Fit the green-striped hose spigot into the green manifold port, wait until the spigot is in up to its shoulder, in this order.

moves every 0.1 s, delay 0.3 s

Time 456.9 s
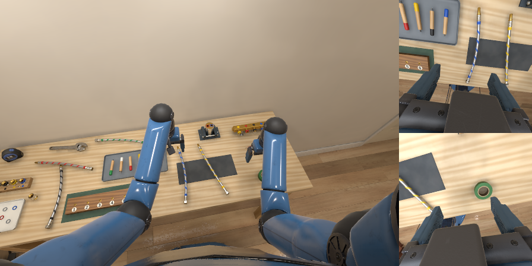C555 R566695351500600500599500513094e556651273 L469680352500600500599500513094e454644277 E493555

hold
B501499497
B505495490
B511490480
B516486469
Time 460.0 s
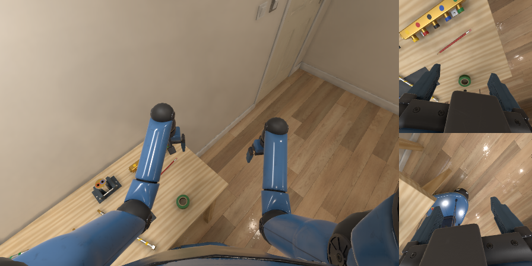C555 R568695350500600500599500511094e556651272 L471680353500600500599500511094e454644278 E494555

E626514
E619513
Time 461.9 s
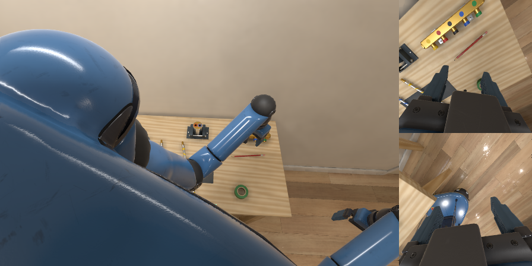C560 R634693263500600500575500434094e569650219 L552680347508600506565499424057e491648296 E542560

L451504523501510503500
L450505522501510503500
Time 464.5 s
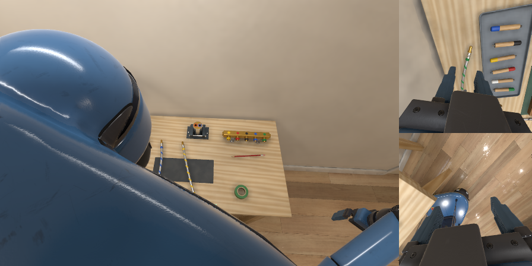C560 R634693262500600500575500434094e569650219 L405696388500600500460500408038e446640318 E542560

L498500500
hold
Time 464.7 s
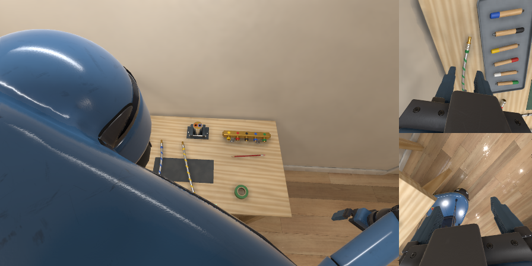C560 R634693262500600500575500434094e569650219 L400696388500600499457500410038e442637320 E542560

hold
L500500500
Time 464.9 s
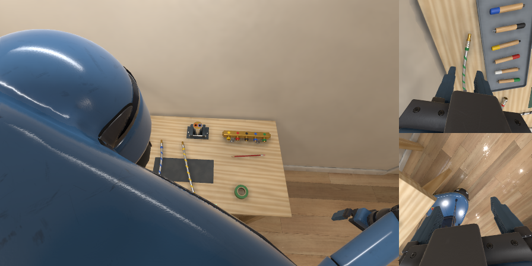C560 R634693262500600500575500434094e569650219 L399696389500600500456500410038e441637321 E542560

R500504500e500505500 L500504500e500504501
R500512500e500512500 L500512500e499512501
R500520500e500519500 L500519500e500518500
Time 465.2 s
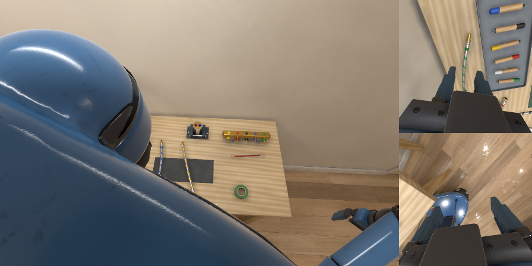C560 R634693263500600500575500434094e569650219 L398696389500600500456500410038e441637321 E542560

R500525500e499521499 L500524500e500520500
R500525500e499521499 L500525500e500520500
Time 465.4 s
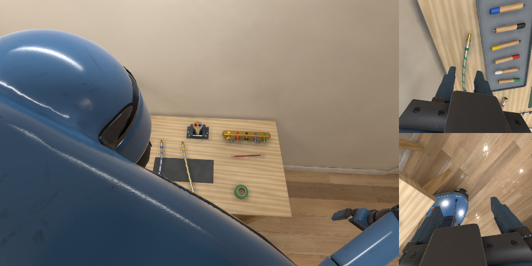C560 R634693263500600500575500434094e569650219 L398696389500600500456500410038e441637321 E542560

R500521500e500520500 L500521500e500520500
R500519500e500520500 L500519500e500520500
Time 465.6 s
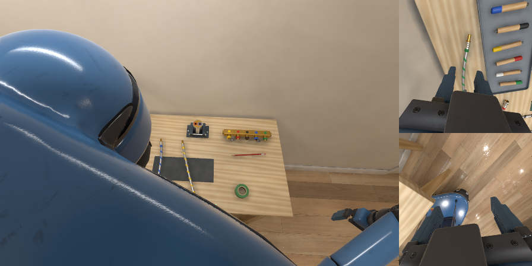C560 R634693263500600500575500434094e569650219 L398697389500600500456500410038e441637321 E542560

R500518500e500520500 L500519500e500520500
R500515500e500520500 L500516500e500520500
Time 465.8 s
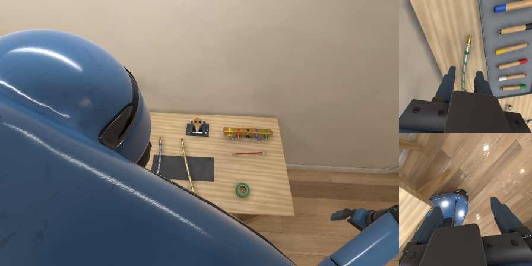C560 R634695262500600500575500434094e569650219 L398698389500600500456500410038e441637321 E542560

R500509500e501516500 L500509500e500516500
hold
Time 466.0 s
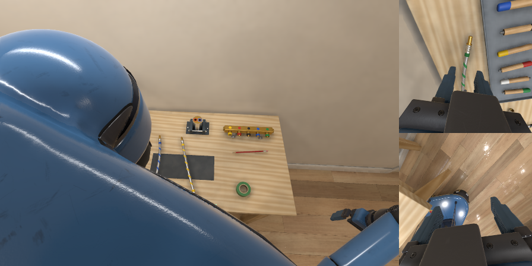C560 R634695263500600500575500434094e569650219 L398698389500600500456500410038e441637321 E542560

hold
hold
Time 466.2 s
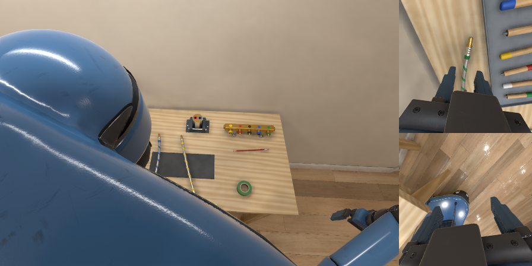C560 R634694263500600500575500434094e569650219 L398697389500600500456500410038e441637321 E542560

hold
hold
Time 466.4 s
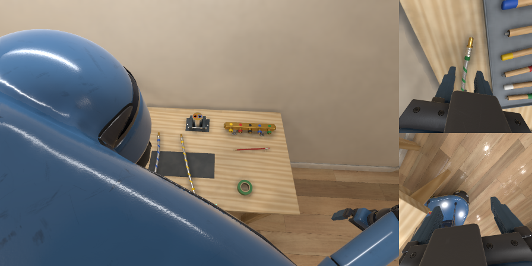C560 R634693262500600500575500434094e569650219 L398696389499600500456500410038e441637321 E542560

L499509500
L497519500500500499500
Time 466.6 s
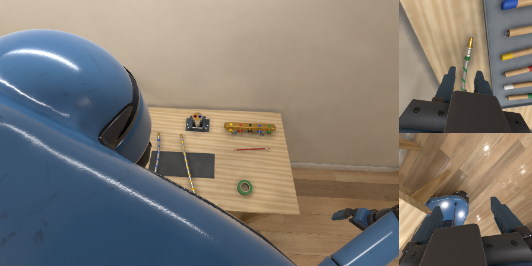C560 R634693263500600500575500434094e569650219 L398696389500600500456500410038e441637321 E542560

L497526500
L498528500
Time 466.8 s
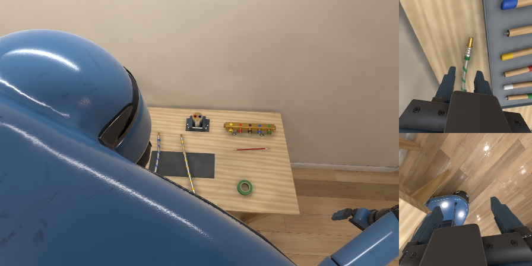C560 R634693263500600500575500434094e569650219 L398696389500600500456500410038e441637321 E542560

L499522500
L500513500
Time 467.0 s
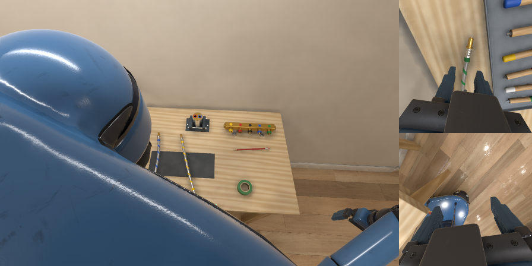C560 R634693263500600500575500434094e569650219 L398700389500600500456500410038e440636322 E542560

L500506500
hold
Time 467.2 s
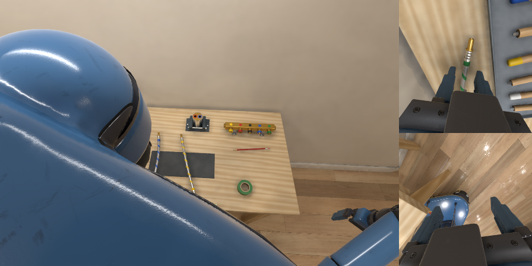C560 R634693263500600500575500434094e569650219 L398705389501600499456500410038e440635323 E542560

hold
L500500499500500500462
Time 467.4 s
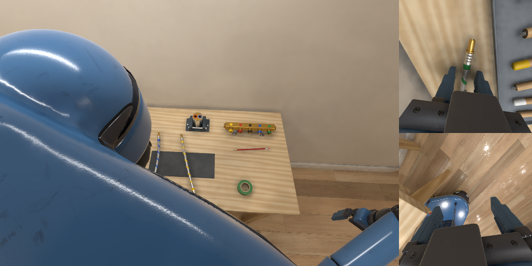C560 R634693263500600500575500434094e569650219 L397710389501600500456500410038e439635323 E542560

hold
hold
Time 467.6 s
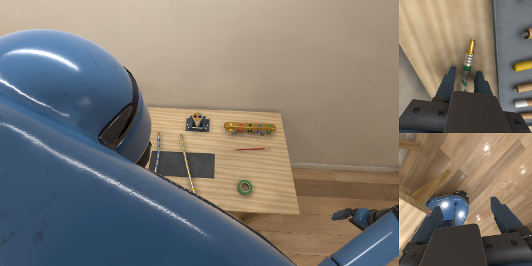C560 R634693263500600500575500434094e569650219 L397710389500600500456500410038e439635323 E542560

hold
hold
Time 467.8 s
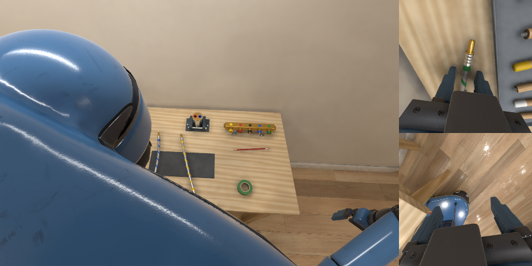C560 R634693263500600500575500434094e569650219 L397710389500600500456500410038e439635323 E542560

hold
L500498500
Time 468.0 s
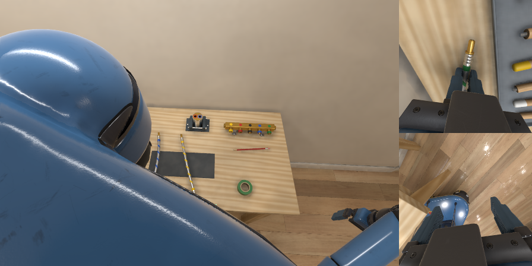C560 R634693263500600500575500434094e569650219 L397710389500600500456500410011e439635323 E542560

L500492500
L500483500500499500500
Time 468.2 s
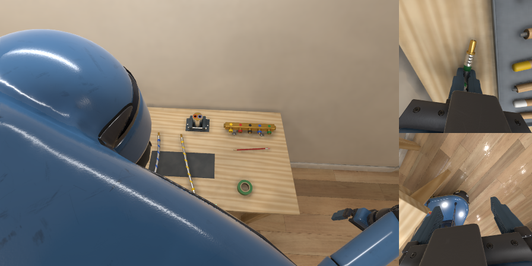C560 R634693263500600500575500434094e569650219 L397710389500600500456500410010e439635323 E542560

L498469499502497502500
R500500499 L495456498505495503500
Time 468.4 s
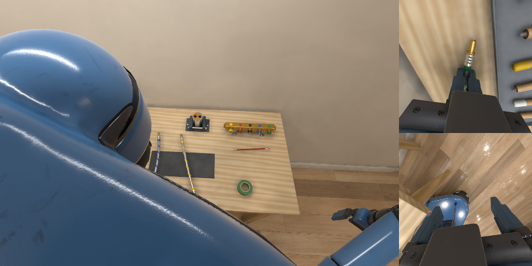C560 R634693263500600500575500434094e569650219 L397710389500600500456500410010e439635323 E542560

L493449497507494504500
L493447496507492504500
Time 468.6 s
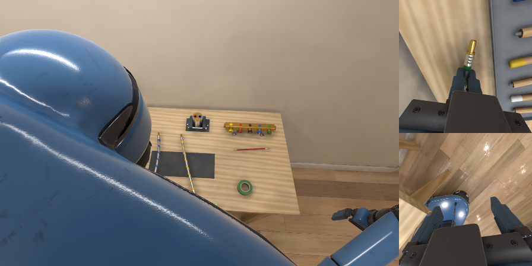C560 R634693263500600500575500434094e569650219 L397707389500600500456500410010e440636322 E542560

L500448495508490504500
L511451494508489503500
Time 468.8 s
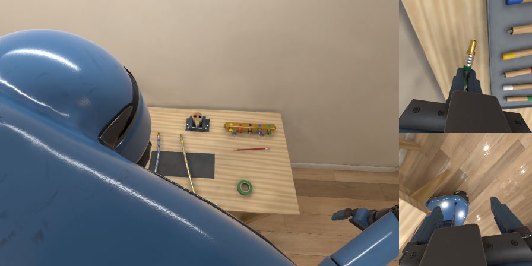C560 R634693262500600500575500434094e569650219 L396695388497600505461504408010e441638319 E542560

L527460494507487501500
L540470494507486500500
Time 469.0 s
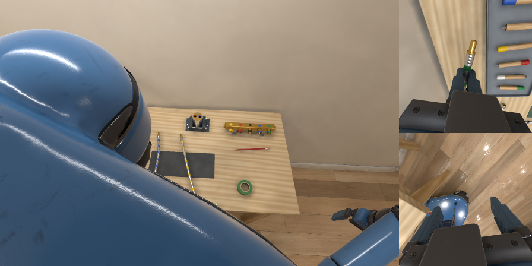C560 R634693262500600500575500434094e569650219 L395686388494599509465507407010e442640317 E542560

L548480494507487499500
L551487495507488498500
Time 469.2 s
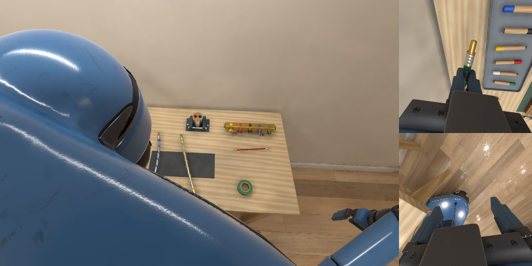C560 R634693262500600500575500434094e569650219 L399673386490598516475513404010e445642314 E542560

L553491495508489496500
L553492495508489495500
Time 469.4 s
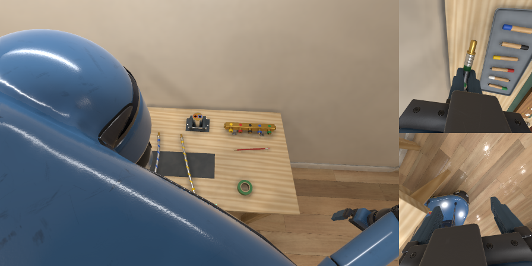C560 R634693262500600500575500434094e569650219 L408667385488597521485519403010e449644311 E542560

L553492495507489495500
L553492496506489494500
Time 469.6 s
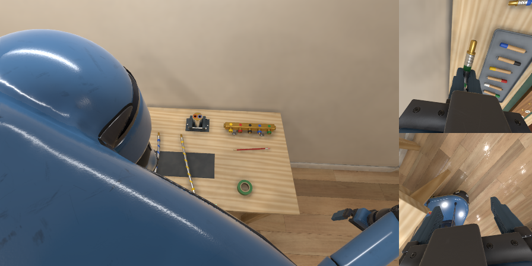C560 R634693262500600500575500434094e569650219 L419664384488596525494524403010e454647307 E542560

L554492496506489492500
L554492495506488491500
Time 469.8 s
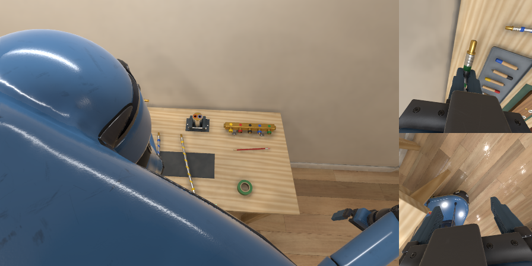C560 R634693262500600500575500434094e569650219 L431663383489595530503530405010e459649302 E542560

L554493494505488490500
L555492495504488489500
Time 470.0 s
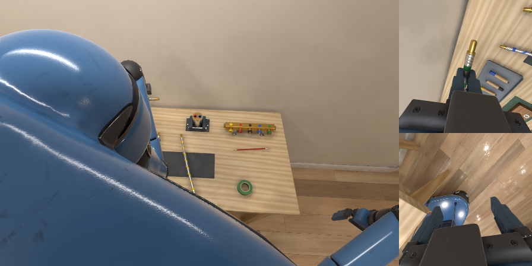C560 R634693262500600500575500434094e569650219 L443661382491594533513534407010e463650298 E542560

L555492495503488488500
L555492495502489488500
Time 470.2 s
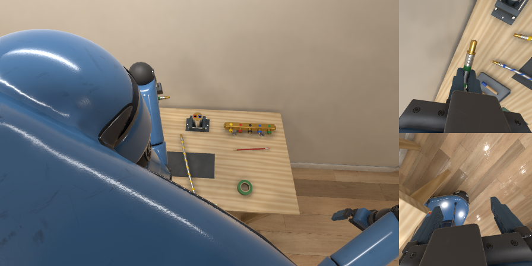C560 R634693262500600500575500434094e569650219 L455659380494593537523537410010e466651295 E542560

L555492494502489487500
L555492494501488486500
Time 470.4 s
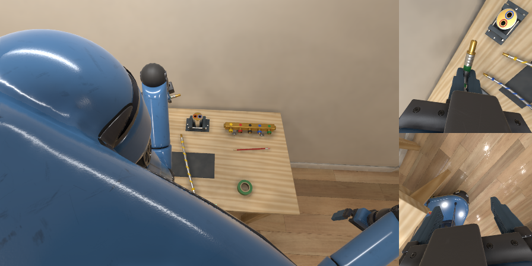C560 R634693262500600500575500434094e569650219 L464658380497592539532538413010e468651293 E542560

L555492494499488486500
L555492494499488487500
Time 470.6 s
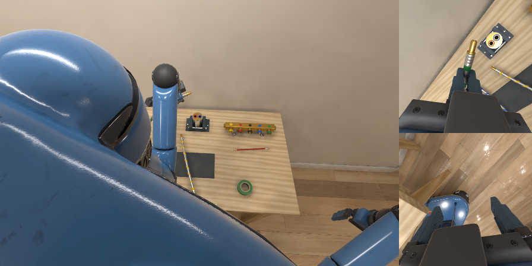C560 R634693262500600500575500434094e569650219 L479655378503591541545536418010e470652292 E542560

L555493493498488487500
L556493491497488486500
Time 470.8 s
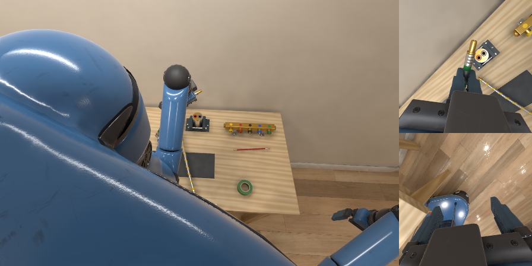C560 R634693262500600500575500434094e569650219 L491654377508590542556531423010e471652292 E542560

L555494488495488486500
L553496484494488487500
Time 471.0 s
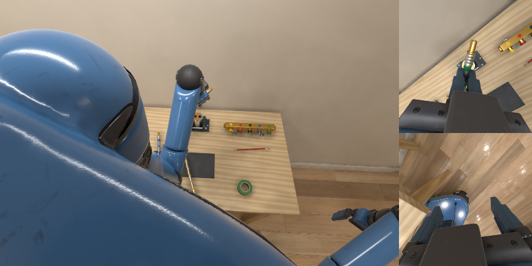C560 R634693262500600500575500434094e569650219 L503652376512590542566525429010e474651293 E542560

L551499479493488488500
L550501475492488488500
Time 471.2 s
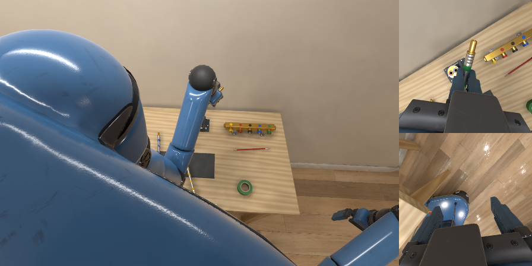C560 R634693262500600500575500434094e569650219 L515651373518589542574516435010e477651295 E542560

L548502471490488489500
L546504468489488491500
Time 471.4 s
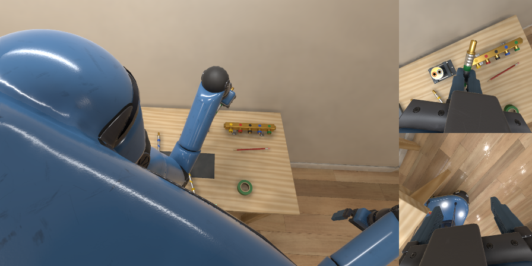C560 R634693262500600500575500434094e569650219 L526650370522589540581506442010e480650296 E542560

L545505466489488492500
L544506466490488492500
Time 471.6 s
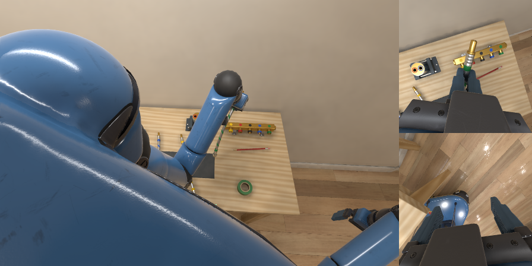C560 R634693262500600500575500434094e569650219 L537650364526589536586495450010e482650295 E542560

L543506466490488493500
L543507466489488495500
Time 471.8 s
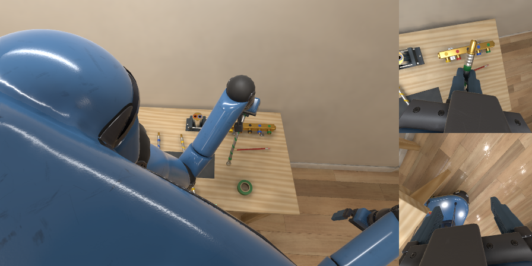C560 R634693262500600500575500434094e569650219 L547652357529590532590486459010e485649295 E542560

L543513468489488496500
L542520474490488497500
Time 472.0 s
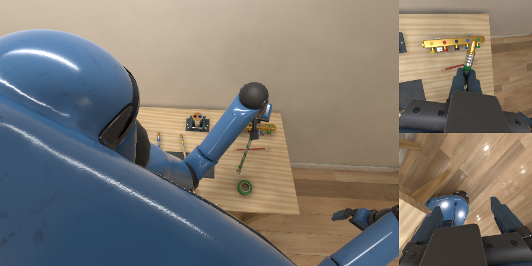C560 R634693262500600500575500434094e569650219 L556653349531591528592478469010e488649294 E542560

L536530484491490500500
L529539494493493502500
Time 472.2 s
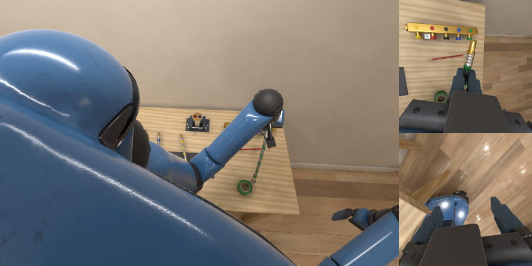C560 R634693262500600500575500434094e569650219 L566655342531592524594473479010e492648293 E542560

L521546505495497504500
L513548513496499507500
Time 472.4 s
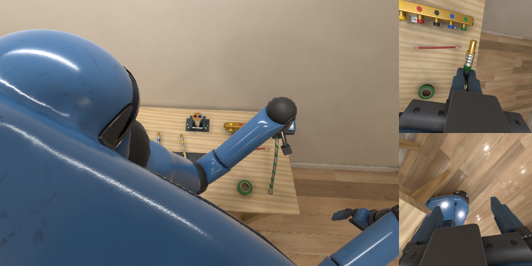C560 R634693262500600500575500434094e569650219 L575660337531593520595471490010e496647293 E542560

L507544515496500508500
L505538514496500508500
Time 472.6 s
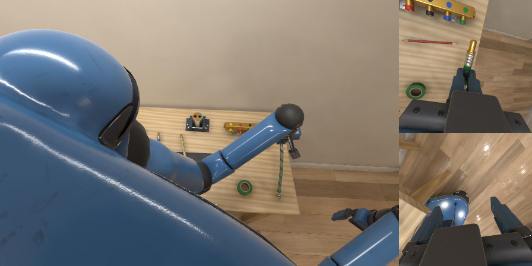C560 R634693262500600500575500434094e569650219 L580670337527595517596473495010e499646293 E542560

L502527510495500508500
L500515506495500509500
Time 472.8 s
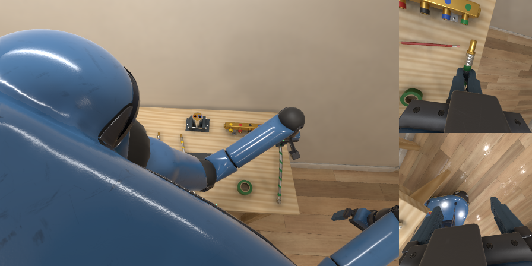C560 R634693262500600500575500434094e569650219 L583680340521597514598479497010e501645295 E542560

L498508503494500511500
L497504502494500511500
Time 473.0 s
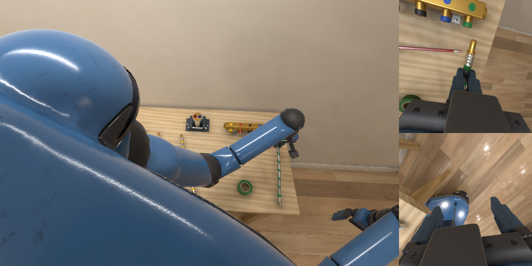C560 R634693262500600500575500434094e569650219 L583686342517598511599484497010e505643297 E542560

L498502501496500506500
L499500500499500502500
